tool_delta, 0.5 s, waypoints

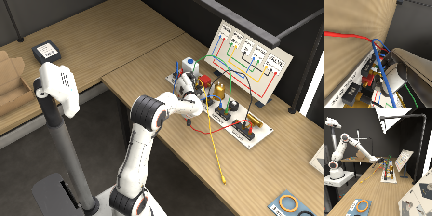R 139 1301 1298, 61 38 69, -75 1 66, 1, tips 25 50 154, 26 83 156, 9 62 100, -14 57 91, -30 56 83. Base. Camera 1373, -2 75 66, 100 3 0

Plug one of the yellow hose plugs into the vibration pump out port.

R482499495500500501499t500502500i499497500m500500505r500500502l500500501 B500500500
